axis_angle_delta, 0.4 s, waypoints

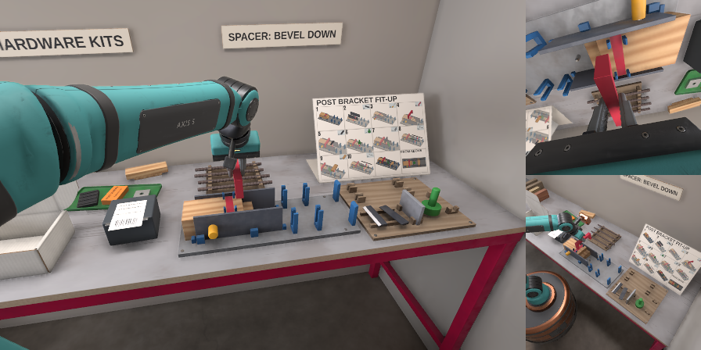R 464 203 152, 24 32 -92, -81 59 0, 19. Camera 40 -315 510, 62 62 -49, 70 -72 -2

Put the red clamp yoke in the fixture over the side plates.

position: -4.2 -1.4 -1.7; rotation: -0.28 -0.28 0.92 0.6; gripper: 0.0
